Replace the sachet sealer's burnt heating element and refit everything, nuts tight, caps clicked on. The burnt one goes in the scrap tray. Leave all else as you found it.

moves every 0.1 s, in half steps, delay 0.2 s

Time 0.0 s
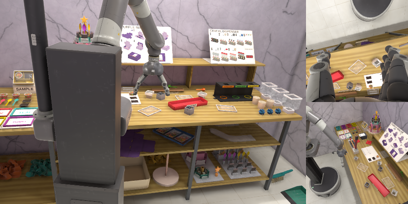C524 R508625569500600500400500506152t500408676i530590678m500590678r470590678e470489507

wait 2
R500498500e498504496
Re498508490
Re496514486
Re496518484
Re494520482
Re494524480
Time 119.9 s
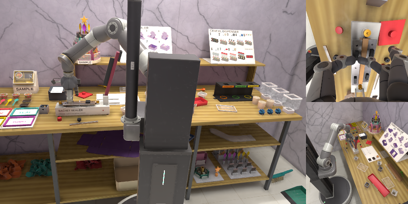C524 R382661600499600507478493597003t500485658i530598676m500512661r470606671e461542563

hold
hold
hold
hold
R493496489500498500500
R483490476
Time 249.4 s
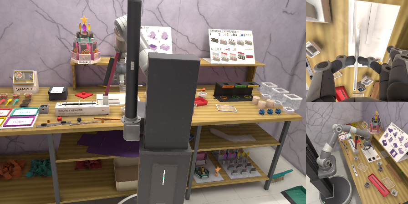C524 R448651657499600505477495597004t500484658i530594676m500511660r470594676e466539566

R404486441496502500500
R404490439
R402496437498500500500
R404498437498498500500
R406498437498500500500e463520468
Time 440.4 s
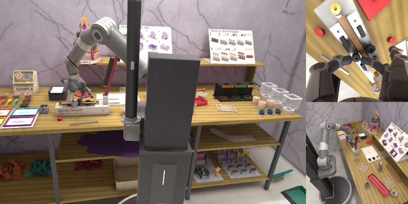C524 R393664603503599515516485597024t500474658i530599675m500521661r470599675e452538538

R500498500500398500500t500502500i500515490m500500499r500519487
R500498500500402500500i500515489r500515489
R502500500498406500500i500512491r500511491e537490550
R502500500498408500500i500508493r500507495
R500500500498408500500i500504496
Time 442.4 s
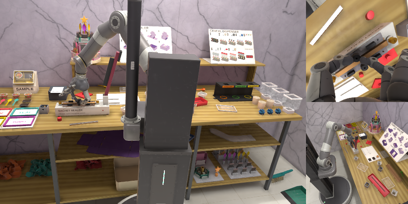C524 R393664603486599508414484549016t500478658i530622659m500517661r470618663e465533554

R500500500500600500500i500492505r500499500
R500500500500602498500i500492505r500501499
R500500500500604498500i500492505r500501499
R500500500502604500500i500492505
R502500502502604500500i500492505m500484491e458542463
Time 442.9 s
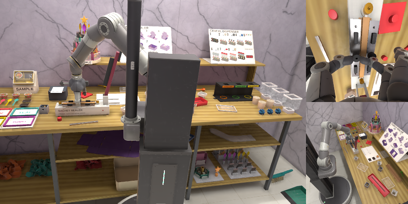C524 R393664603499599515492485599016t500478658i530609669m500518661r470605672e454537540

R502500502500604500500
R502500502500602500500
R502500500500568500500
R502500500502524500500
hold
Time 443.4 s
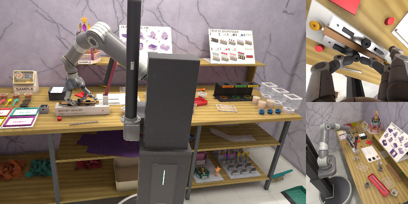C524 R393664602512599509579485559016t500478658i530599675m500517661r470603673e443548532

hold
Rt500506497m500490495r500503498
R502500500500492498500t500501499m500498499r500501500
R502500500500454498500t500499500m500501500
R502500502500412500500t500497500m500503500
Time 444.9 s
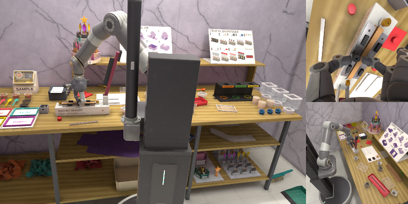C524 R393664602490599511433485573024t500475658i530617663m500522660r470617663e462533549

R502500502498422500500
R502500502498460502500i500501499r500501499
R500500500498490500500
R500500498500500500500
hold
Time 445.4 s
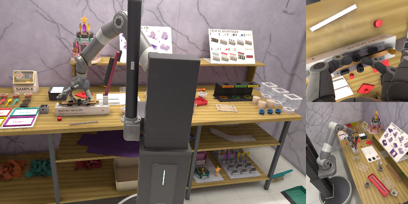C524 R393664603484599502402484510024t500475658i530624657m500522660r470624658e470534562

hold
R500500500500502500500t500505500m500495500
R500500500500504500500
R500500500500506500500t500505500m500495500
R500498500500514500500t500499499m500495500
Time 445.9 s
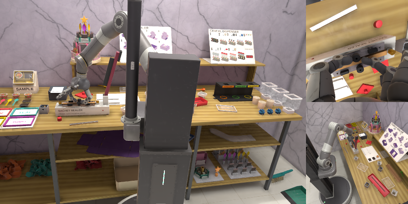C524 R393664602484599502402484511020t500477658i530624657m500520660r470624657e470534562

R498500500500546500500t500501499m500498499e480496466
R498500500500580500500t500504497i500495504m500493496r500495504
R498500498500594500500t500508496i500493506m500488493r500493506
R500500498500596500500t500509495i500492506m500486492r500492506
R500500498500598500500t500510495i500492506m500485492r500492506
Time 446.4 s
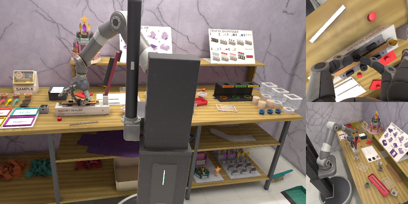C524 R393664603487599508416485552017t500478658i530622659m500518660r470622659e464533552

R498500500502598500500i500492506r500492506
R498500500502600498500i500492505r500492505
R500500500500604498500i500492505r500492505
R500500500500606500500i500492505r500492505
R500500500502604500500i500492505r500492505
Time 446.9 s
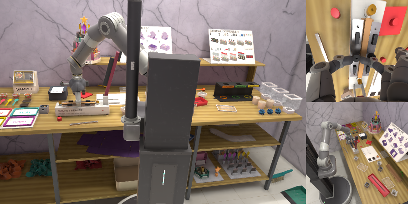C524 R393664603498599515485485598016t500478658i530611667m500518661r470611668e454537540

R500500500502604500500i500492504r500492505
R500500500500604500500i500492504r500493504e462546478
R500500500500580500500
R502500500502536500500
R502500502500508500500
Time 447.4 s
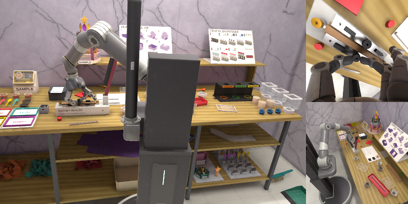C524 R393664602513599509581485557016t500478658i530597675m500518661r470598675e442549531

R500500500
R502500500
Rt500505498m500492496
Rt500500499m500499500
R502500500500476500500t500498500m500502500
R502500502500432500500t500497500m500503500
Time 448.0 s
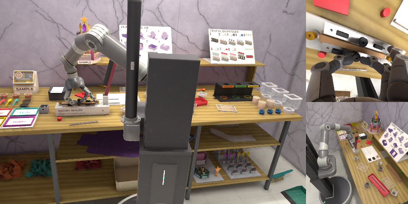C524 R393664602513599508585485550016t500478658i530596676m500518661r470597676e442550531

R502498502500400500500t500496500m500504500
R502498500500392500500m500503500
R502500498500392500500t500498500
R500500498500394500500t500501500i500512494m500502500r500512493
R498498498500394500500i500519489m500501499r500516490
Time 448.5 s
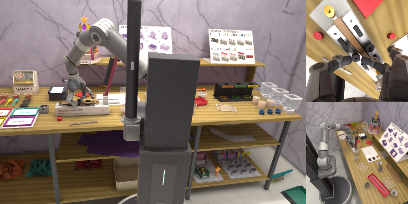C524 R394664603505599515526485595024t500474658i530596676m500521661r470597676e450540536

R500498500500396502500i500519488r500516490
R502500500500400502500i500516489r500516489
R502500500498404500500i500511491r500512491
R500498500498406500500i500507494r500508493
R500500502498408500500
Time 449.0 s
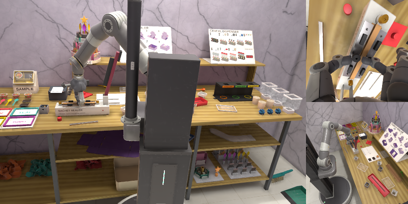C524 R393664602490599512433484572024t500475658i530620661m500522660r470619662e463533550

R502500502500410500500i500503497r500505496
R500500500500440502500r500505496
R500500500498480502500
R502500500498498500500i500503497
hold
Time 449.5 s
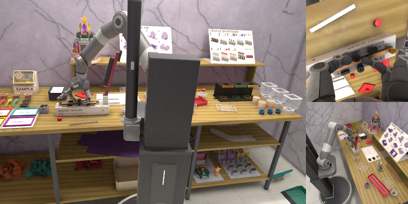C524 R393664602484599502402484510024t500475658i530619662m500522660r470623658e470534562

Rt500503500i500506495m500498500
R500500500500502500500t500505500m500495500
R500500500500504500500
R500500500500506500500t500501500m500495500
R498500500500510500500t500499499m500495500
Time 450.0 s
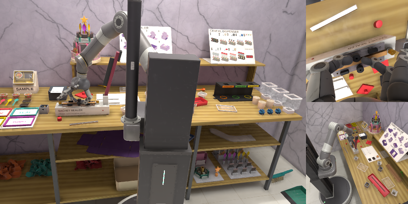C524 R393664602484599501402484510020t500477658i530622660m500521660r470625657e470534562

R498500498500540500500t500501498m500497498r500499500
R500500498500574500500t500506497i500496503m500492496r500496503
R500500498500592500500t500509496i500492506m500488493r500493506e461498437
R500500498500596500500i500493506m500487492r500492506
R500500498502596498500t500510496i500492506m500485492r500492506
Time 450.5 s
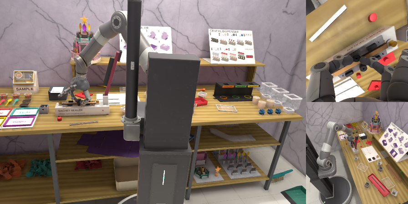C524 R393664603486599507414484549016t500478658i530622660m500517660r470622659e464533553

R498500500502598498500i500492506r500492506
R500500500500602500500i500492506r500492505
R500500500500604500500i500492505r500492505
R500500500502604500500i500493504m500484491r500492505
R500500500502604500500i500496502r500492505
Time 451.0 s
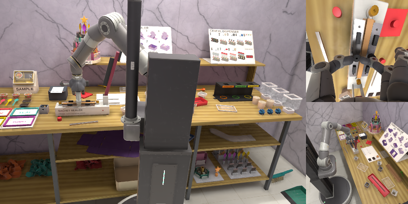C524 R393664602499599515492485599016t500479658i530610669m500518661r470609669e452538538

R502500502500606500500i500495503r500492504
R502500502500606500500i500494503r500493504
R502500502502588498500r500494503
R502500502502544498500
R502500500500510500500i500497501
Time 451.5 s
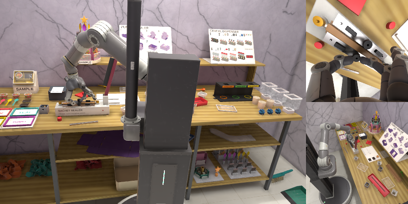C524 R393664602511599510574485566016t500479658i530601674m500518661r470599675e444547533

hold
Ri500497501
Rt500506497i500499500m500490494
Rt500501499i500501500m500498499
R502500502500484500500t500499500i500502499m500501500
R502500502500442500500t500497500m500503500
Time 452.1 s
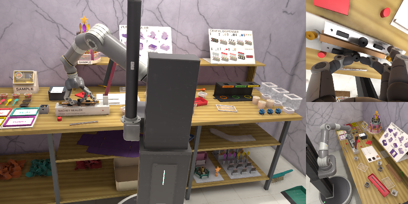C524 R393664602513599508585485550016t500479658i530595676m500518661r470595676e442549532

R502500500500406500500t500496500m500505500
R502500498500392500500e533460512
R502500500500390500500t500497500
R498500498500392500500t500499500i500505498m500502500r500506497
R500498498500394500500t500501500i500514492m500501500r500517491
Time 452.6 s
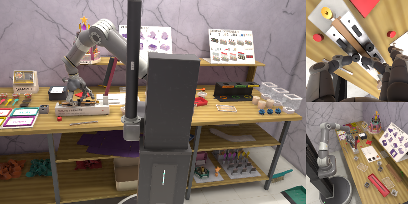C524 R393664603507599514540485590023t500475658i530597675m500521661r470595676e448543534

R500498498500396502500i500516490m500500499r500517490
R500498500500400502500i500516489r500516489
R500500502500404500500t500501500i500512491r500513490
R500500500498406500500i500509494r500511491
R502500500498406500500i500506496r500507494
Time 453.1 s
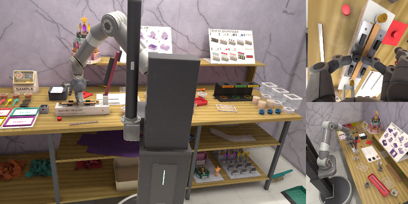C524 R393664602490599513436484575024t500475658i530615664m500522660r470615665e462533549

R502500502498408500500i500504497r500504497
R500500500498434500500
R502500502500472500500i500501499
hold
hold
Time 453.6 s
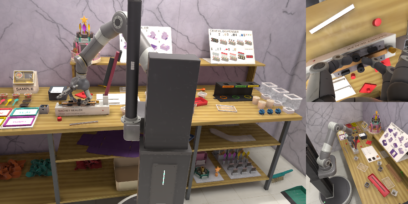C524 R393664602485599502402485512024t500475658i530624658m500522660r470625657e469534561

R500500500t500501500m500499500
R500500500498502500500t500505500m500495500
R500500500500504500500i500502498
R500500500500508500500t500505500m500495500
R500500500500516500500t500499500m500495500
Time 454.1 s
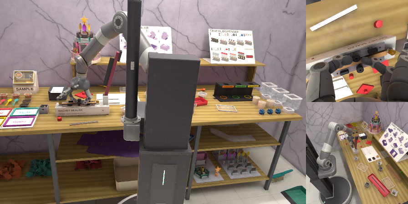C524 R393664602485599502402485510021t500477658i530623659m500521660r470625657e469534562

R498500498500546500500t500501498i500502498m500497498
R498500498500578500500t500504497i500499501m500492495r500497503
R498500498500594500500t500508495i500495504m500488492r500493506e461498437
R498500498502598500500i500492506m500486492r500491508
R498500500502598500500t500510496i500491507m500485492r500492506
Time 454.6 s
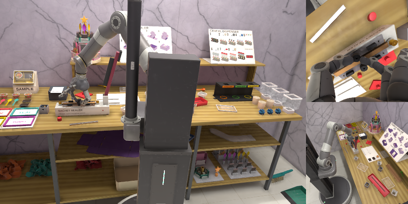C524 R393664603487599507411485544016t500478658i530622660m500518660r470624658e466533556

R498500500502600500500i500492506r500491506
R498500500502600500500i500492505r500494504
R498500500500598500500i500495503
R498500502500566500500i500496503m500484491r500502499
R500500502502526500500t500509495i500494503
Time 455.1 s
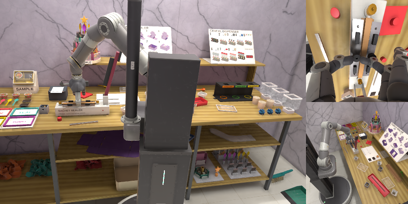C524 R393664602499599515494485599016t500479658i530608670m500518661r470605672e452538538

Ri500496502
hold
R500500502500502500500t500510495i500497501m500482490
R500500502500526500500t500516491i500497501m500474483r500502498
R500500502500558500500t500519489i500497501m500469478
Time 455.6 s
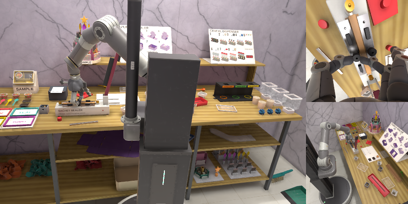C524 R393664602502599515515484598016t500479658i530603673m500518661r470607671e451539536

R500500502500574500500t500519488i500496502m500469477r500501499
R502500502500578500500t500520488i500496502m500468477
R502500502502578500500
R502500502502576498500i500498501
R502500502500552498500
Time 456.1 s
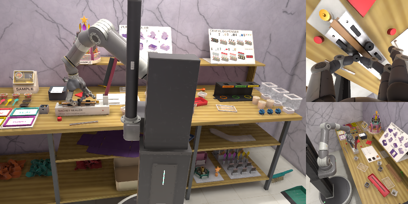C524 R393664602509599512561485578016t500479658i530597675m500518661r470604673e445545533

R502502502500520500500
R502502502502506500500
hold
hold
R502500502500504500500t500518490m500471480
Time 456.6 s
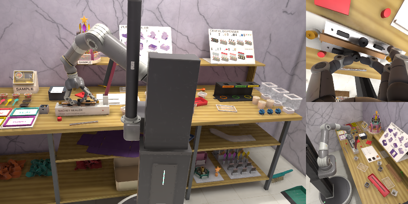C524 R393664602513599508585485551016t500479659i530595676m500518662r470604673e442549532

R502500502500506500500t500508496m500487493r500502499
Rt500499500m500501500r500501500
R502502502500496500500t500498500m500502500
R502502502500456500500t500497500m500504500
R502500500500416500500t500495500m500505500r500499501e522470500
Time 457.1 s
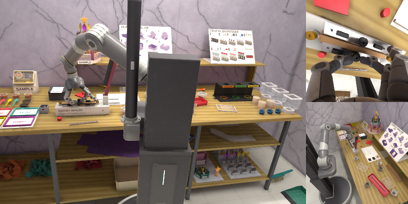C524 R393664602513599508584485552017t500478658i530595676m500518661r470604673e442549532

R500500496500400500500i500504498m500505500r500502499
R500500498502404500500t500497500
R500498500500442500500t500501500i500513493m500501500r500509494
R500498498500482500500i500517490m500499499r500513491
R498500498500498500500i500518488r500509493
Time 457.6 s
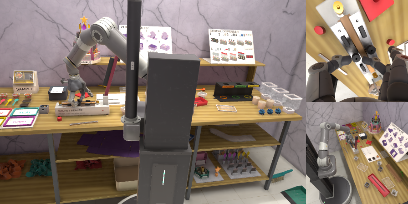C524 R393664603504599515524484596027t500473658i530601673m500524662r470607671e449541535

Ri500515489r500506496
Ri500510492m500499499r500505496
R502500500t500504499i500507494m500495499r500511491
R502500500500502500500t500505500m500494500
R502500500500504500500m500495500
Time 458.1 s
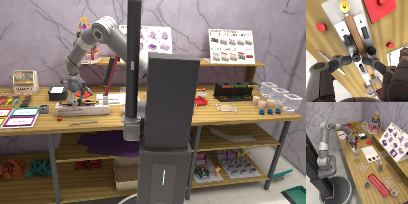C524 R393664602504599515523484596024t500475658i530622659m500522660r470617663e449541535

R500500500500508500500t500504500m500495500
R502500502500512500500t500502498i500500501m500494497
R502500502500528500500t500509494i500495504m500482490r500497502
R502500502500544500500t500516489i500493506m500473481r500493506
R500500502500550500500t500519488i500490508m500470479r500493506
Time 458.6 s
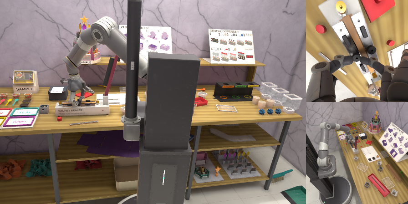C524 R394664602506599515535484592017t500477658i530624658m500518661r470623658e448542534

R498500502500548500500t500521488i500494505m500468478r500492506
R500500502502532500500i500496503r500492506
Ri500498501m500468477r500492506
Ri500498501r500492505
Ri500498501r500493505
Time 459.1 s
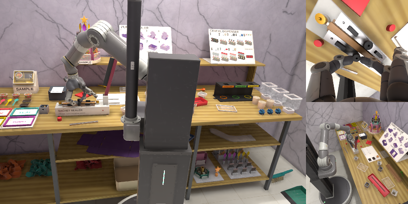C524 R393664602510599512563484576017t500478658i530610669m500518662r470612667e445546532

Rt500516491i500497502m500474483r500497502
Rt500505497i500500501m500490495r500502499
Rt500499500i500501499m500501500r500503498
Rt500498500m500502500r500505496
Rt500496500i500502499m500504500r500503498
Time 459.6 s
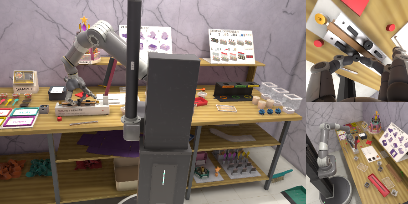C524 R393664602510599512563484576017t500478658i530609670m500518662r470606672e445546532

Rt500495500i500506496m500505500r500503498
Ri500513491m500505499r500510493
R498500498t500499500i500509494m500503499r500508494
Rt500501500i500513490m500501499
Ri500509492r500505496
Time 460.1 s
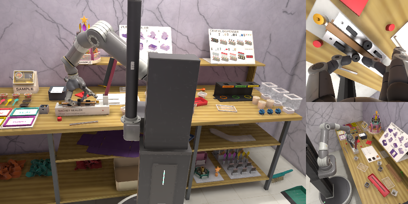C524 R394664603510599513563484576027t500473658i530612667m500523661r470613667e445546532

R500498500i500507494r500505496
R500492500t500501500i500504496r500505496
R500484500r500505496
R500472500i500502498r500505496
R500464500m500499500r500505496
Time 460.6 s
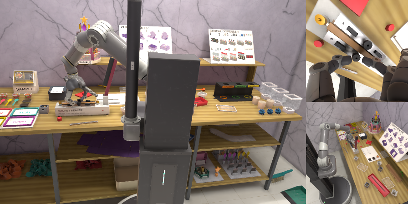C524 R393663603510599513563484576026t500474658i530623658m500524660r470619662e445545532

R500468500r500505496
R502480500
R500490500
R500496500
R502498502r500502498
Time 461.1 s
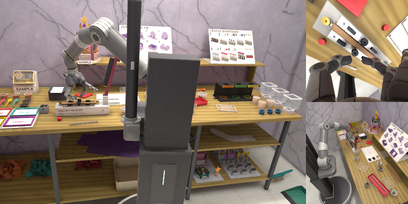C524 R393656602510599513563484576025t500474658i530625657m500523660r470623658e447542531

R502500502
Rm500501500
Rt500493508m500508507r500503497
Rt500475518m500529518
Rt500451519m500551518
Rt500446510m500555508
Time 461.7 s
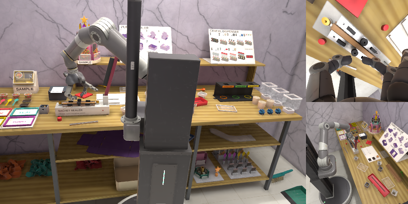C524 R393656603510599513563484576029t500473660i530625657m500525662r470623659e447542531

Rt500458501m500537500
Rt500476497m500518498
R500500498t500489497m500506499
hold
R500498502500498500500t500503499m500496500r500502498
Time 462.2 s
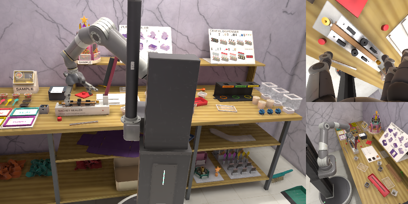C524 R393656603510599513563484576152t500411677i530625657m500589679r470623659e447542531

R501496510498492498500t500511500m500488500
R504492523498482496500t500511499
R508486541499462494500t500510499m500490499
R510478559497446490500t500508499m500490499
R510472574495434487500t500507500m500489500
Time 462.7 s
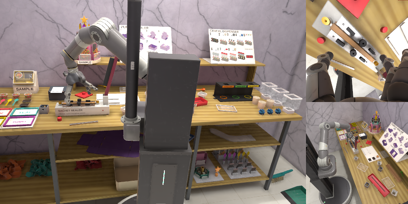C524 R394655605511599513557483581139t500418677i530625657m500580679r470622660e448542533

R511472582494428485500t500506500m500488500
R511474584494426483500t500507500m500488500
R511480584494424483500t500507500m500489500
R513496584494424483500t500508500m500488500
R513514582494428483500t500508500m500488500
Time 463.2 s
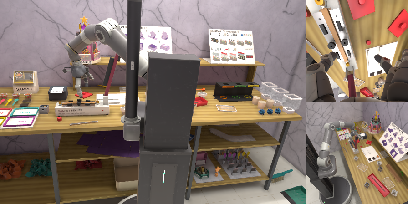C524 R397648628515598516488485598108t500429676i530625657m500561678r470622660e451546552

R511556566496444485500t500509500m500488500
R505592543497462492500t500509500m500488500
R502604520498482496500t500510500m500488500
R502594504500496500500t500510500m500488500
R500568498t500509500m500488500
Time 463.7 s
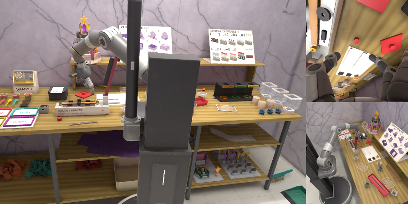C524 R399661645518596519438496579079t500441676i530625657m500543678r470622660e449559565

R500540498t500511500m500495500e488518497
R500518498t500511500m500495500
Rt500512500m500496500
R500500498t500512500
Rt500513500
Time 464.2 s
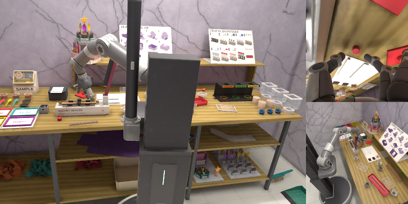C524 R399675645518596520438495578054t500454676i530625657m500531678r470622660e447564566

Rt500507498i500498502m500488497r500502498
Rt500503499i500500501m500499500r500503497
R500498500t500503500m500502501r500505496
hold
Rm500503500r500503497
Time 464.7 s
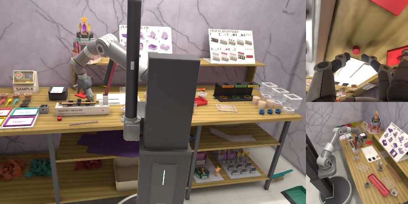C524 R399675645517596520438495578031t500468675i530624657m500522677r470621661e447564566

Ri500501499
R500506500
R498516496
R498524496i500502498
R500526498
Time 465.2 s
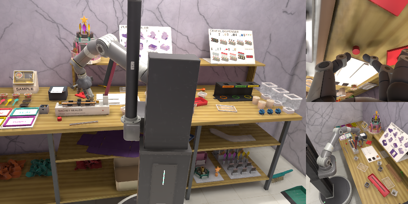C524 R399675645517596520438495578034t500470676i530623658m500528678r470625657e447564566

R502520500
R500508500
hold
R500500500
hold
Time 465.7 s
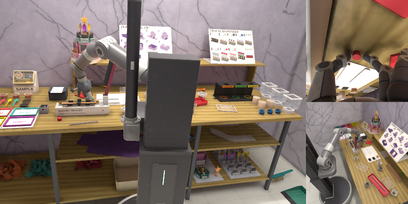C524 R399681644517596520438495578034t500470676i530623659m500528678r470625657e446567566

R502500500t500505500i500502498m500495500
hold
Rt500505500
Rt500505500m500495500
Rt500505500
Rt500505499m500493498r500499501
Rt500516493i500499500m500475489r500494505
